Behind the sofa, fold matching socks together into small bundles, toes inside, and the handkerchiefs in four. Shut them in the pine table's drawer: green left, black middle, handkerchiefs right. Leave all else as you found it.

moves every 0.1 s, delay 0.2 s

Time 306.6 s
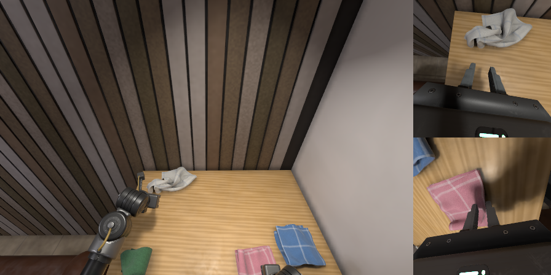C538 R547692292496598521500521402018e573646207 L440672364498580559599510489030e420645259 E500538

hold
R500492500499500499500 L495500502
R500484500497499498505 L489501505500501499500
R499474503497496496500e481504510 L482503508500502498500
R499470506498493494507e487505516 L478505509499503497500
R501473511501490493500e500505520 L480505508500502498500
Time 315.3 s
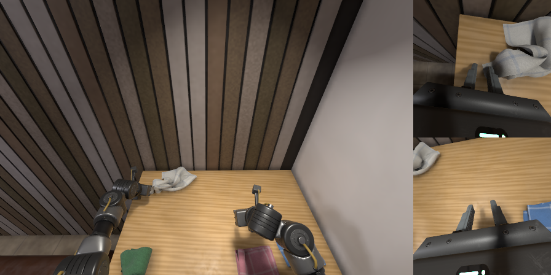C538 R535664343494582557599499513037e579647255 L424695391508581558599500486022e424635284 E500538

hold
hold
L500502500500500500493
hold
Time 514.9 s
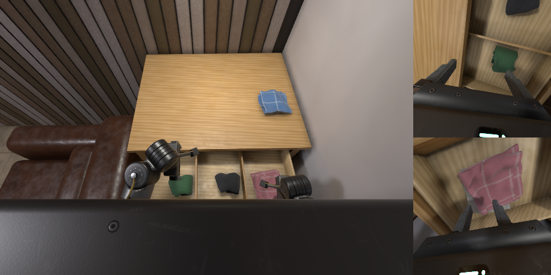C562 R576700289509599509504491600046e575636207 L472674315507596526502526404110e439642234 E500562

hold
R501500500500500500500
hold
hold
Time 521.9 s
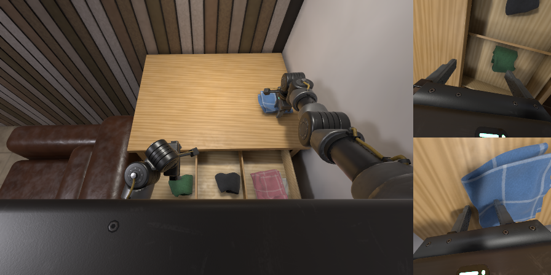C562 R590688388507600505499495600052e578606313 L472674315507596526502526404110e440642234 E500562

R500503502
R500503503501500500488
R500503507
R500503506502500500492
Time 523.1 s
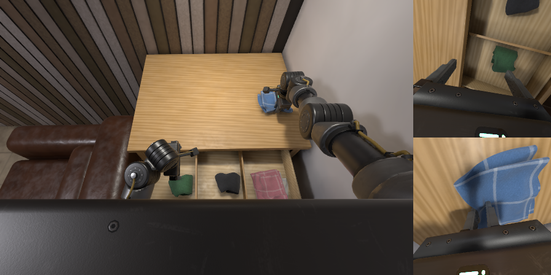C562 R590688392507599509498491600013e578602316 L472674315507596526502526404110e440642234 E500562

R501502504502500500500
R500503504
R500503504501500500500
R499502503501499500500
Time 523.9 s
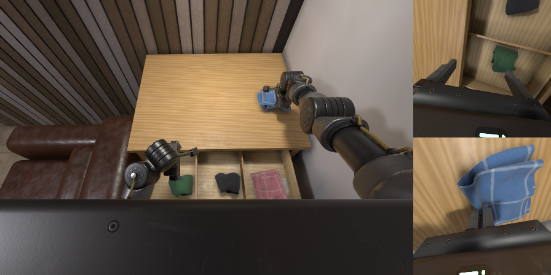C562 R590688395507599514498486599005e577598319 L472674315507596526502526404110e439642234 E500562

R500499498500501501500
R500495494501501501500
R501491489501500500500
R501489485502500499495
R499490483502501499500
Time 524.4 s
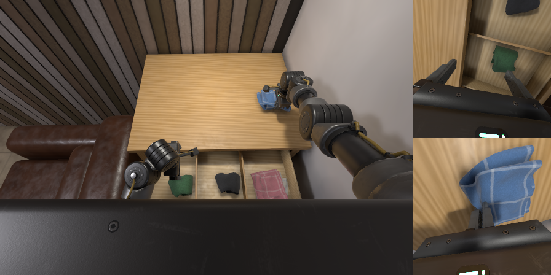C562 R589687393506599514498486599004e579608310 L472674314507596526502526404110e440642233 E500562

R497493481502501499500
R496495482502501499500
R496497482
R496498485501501500500
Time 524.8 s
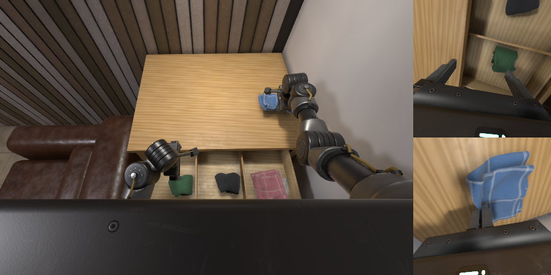C562 R589683387508598517499483598003e579620299 L472674315507596526502526404110e440642234 E500562

R497499489
R498500494
hold
R500500499
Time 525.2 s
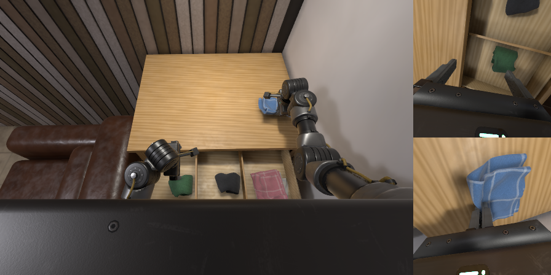C562 R587682381508598519500481598003e578624294 L472674315507596526502526404110e439642234 E500562

hold
R500500500501500500500
hold
hold
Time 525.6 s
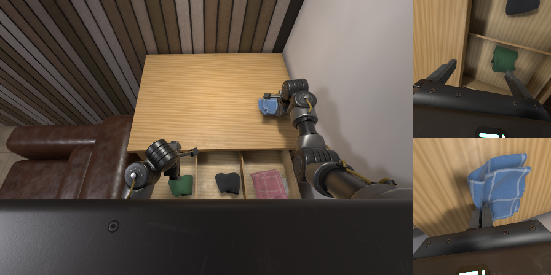C562 R587682381508598518500481598003e578624293 L472674315507596526502526404110e439642234 E500562

R498499495500500499500
R495500490
R492500484
R490500480500500499500
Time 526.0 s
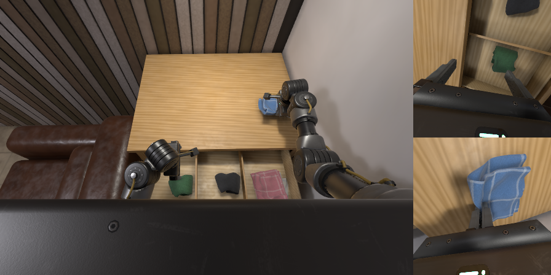C562 R587682380509598519500481598003e578626291 L472674315507596526502526404110e439642233 E500562

R489500477501500499500
R489501477
R490501477
R490501477500500499500
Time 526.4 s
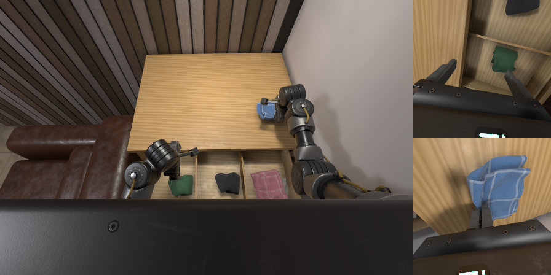C562 R583682372510597520500480598003e576631282 L472674315507596526502526404110e440642234 E500562

R491501477
R492500476
R492500476
R491501476500499500500
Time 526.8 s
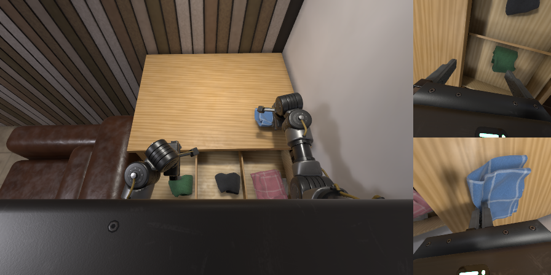C562 R579683362511597520500480598003e576635273 L472674315507596526502526404110e440642234 E500562

R491501476
R492500476
R493500476500499500500
R495501476
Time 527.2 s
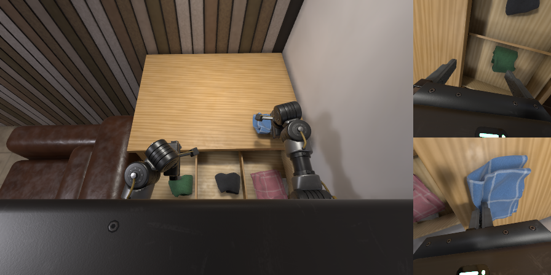C562 R575683353511597521499479598003e575639263 L472674315507596526502526404110e440642234 E500562

R496502475500499500500
R497502475
R497503475500499500500
R498503475
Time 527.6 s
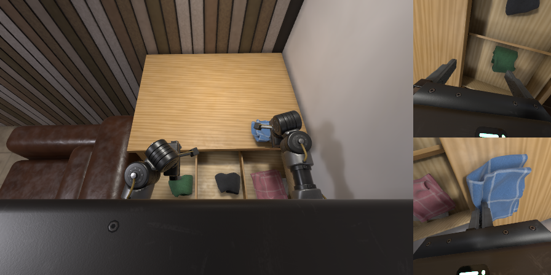C562 R573683342511597521498479598003e575641253 L472674315507596526502526404110e439642234 E500562

R498504475
R499505476500499500500
R499505481
R500504486
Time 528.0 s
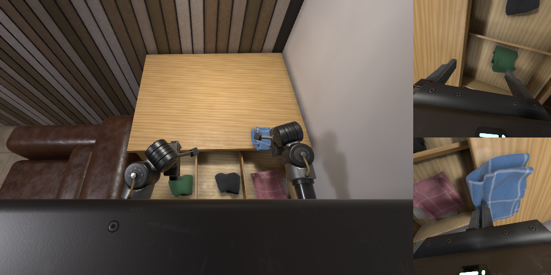C562 R572684332511597521497479598003e576641243 L472674315507596526502526404110e440642234 E500562

R500502492
hold
hold
hold
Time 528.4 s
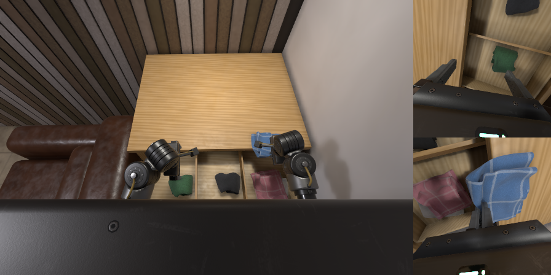C562 R572686327511597521496479598003e576641239 L472674315507596526502526404110e439642234 E500562

R499503498
R498507495500499501500
R498512491
R497515488500498501500
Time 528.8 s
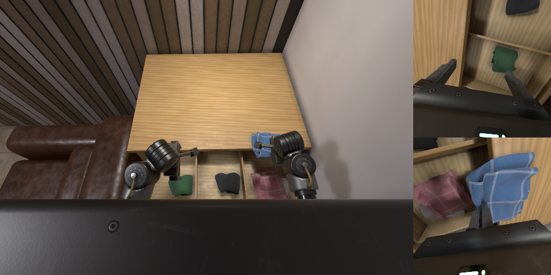C562 R572687326510597521496479598003e576641238 L472674315507596526502526404110e439642234 E500562

R498516487
R498517488
R498517488499500500500
R498517488
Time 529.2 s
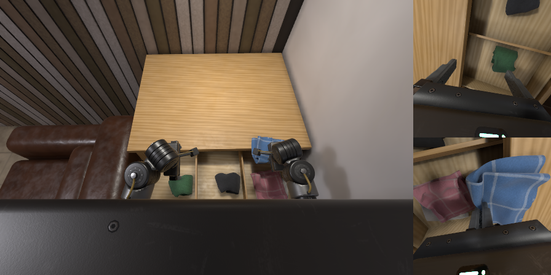C562 R571693322509597521494479598003e578641234 L472674315507596526502526404110e439642234 E500562

R498515487499500501500
R498513485499500501500
R499510482498500501500
R500508480498500500500
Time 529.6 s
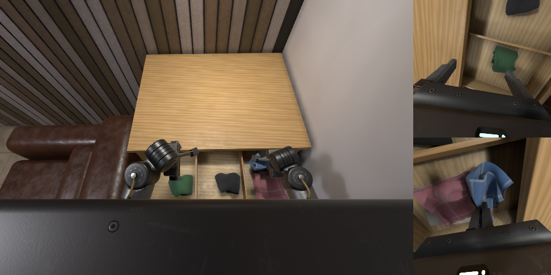C562 R570700316508598519494481598003e580640230 L472674315507596526502526404110e439642234 E500562

R500506480498500500500
R500504480498500500500
R500502483498500500500
R500501487498500500500
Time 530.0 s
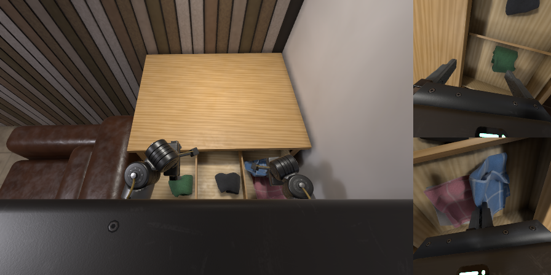C562 R570702308508598517495484599003e581639224 L472674315507596526502526404110e439642234 E500562

R500501493
hold
hold
hold
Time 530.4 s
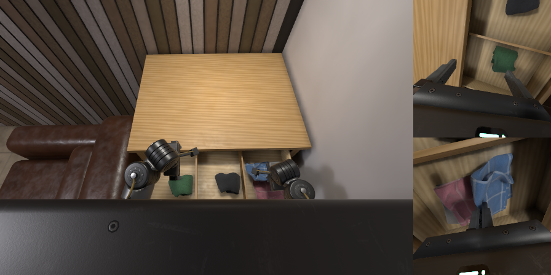C562 R570703305508599515495485599003e581639221 L472674315507596526502526404110e440642234 E500562

R501496501
R501493502501500500500
R501490505502500500500
R501488507502500499500
R502487509502500499500
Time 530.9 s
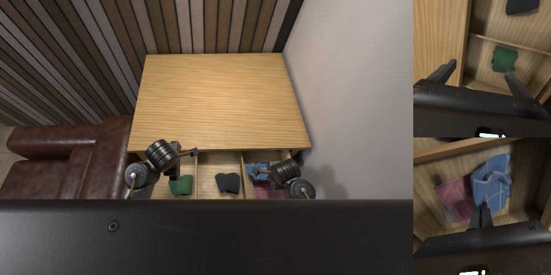C562 R571701306508598516495485599003e580639221 L472674315507596526502526404110e439642234 E500562

R502487510502500499500
R501488511502500500500
R501488512502500500500
R500491510502500500500
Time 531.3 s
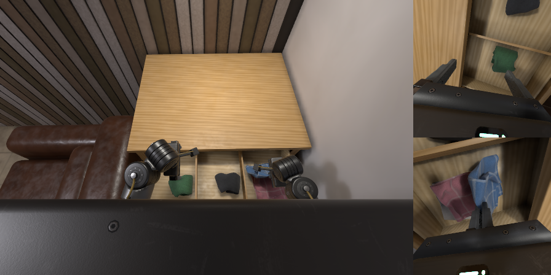C562 R571696309509598519494482598003e580640223 L472674315507596526502526404110e439642234 E500562

R500494507
R500497504
hold
hold
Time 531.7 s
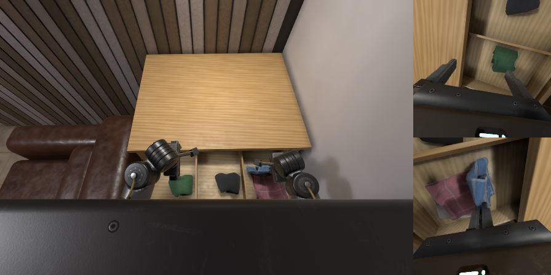C562 R572693313509597521494480598003e579640225 L472674315507596526502526404110e439642234 E500562

hold
hold
R498501499
R495502499
R492502499
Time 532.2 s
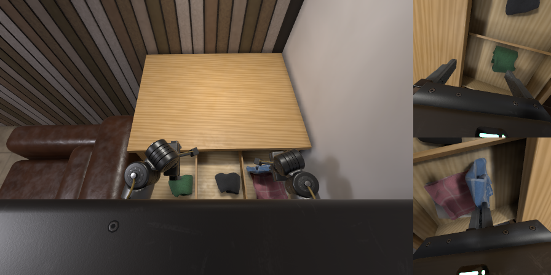C562 R571693313509597521494480598003e579640225 L472674315507596526502526404110e439642234 E500562

R491503499501500501500
R490503498
R489503498
R488503499500500501500
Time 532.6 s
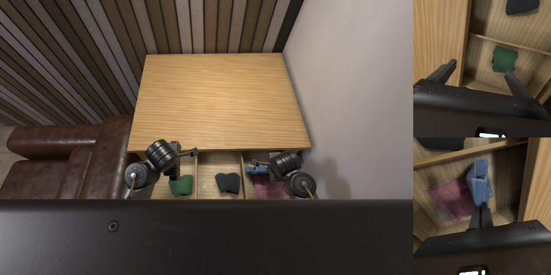C562 R568694312508597521495479598003e581640225 L472674315507596526502526404110e439642234 E500562

R489503499
R490503499
R494502499
R496501499500499501500
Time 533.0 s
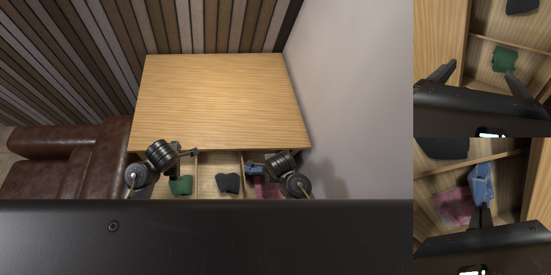C562 R563695312508597521495479598003e583639227 L472674315507596526502526404110e440642234 E500562

hold
hold
hold
hold
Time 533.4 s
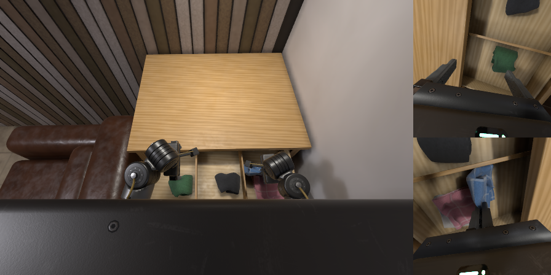C562 R562695312507598521494479598003e582640226 L472674315507596526502526404110e439642234 E500562

R499500498
R497500495499500500500
R495500491
R494500489498501501500
R496501487498500501500
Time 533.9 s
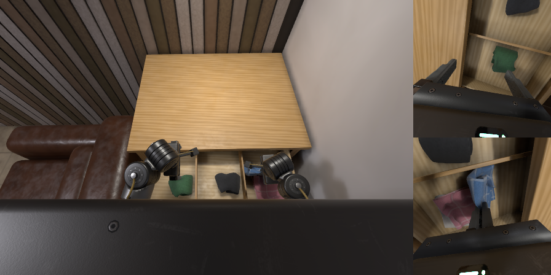C562 R562695310507598520494480598003e583639225 L472674315507596526502526404110e439642234 E500562

R497503486497500500500
R500505486
R501507488498500500500
R502508489498500501500
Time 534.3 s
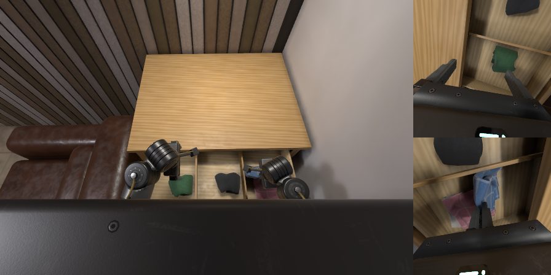C562 R560696305507598517495483598003e584639223 L472674315507596526502526404110e440642234 E500562

R503509490498500500500
R503508492498500500500
R504506495
hold
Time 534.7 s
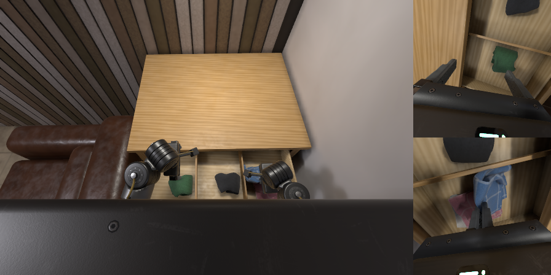C562 R561699301507599515495486599003e583638220 L472674315507596526502526404110e440642234 E500562

hold
hold
R502502498499500499500
R503504496
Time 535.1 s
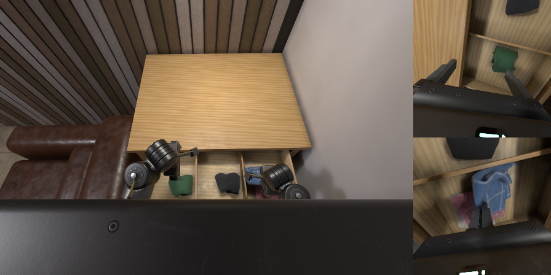C562 R562701300506599514495486599003e582638219 L472674315507596526502526404110e439642234 E500562

R505507494498500500500
R506509493498500500500
R506510492497501500500
R506510493497501499500
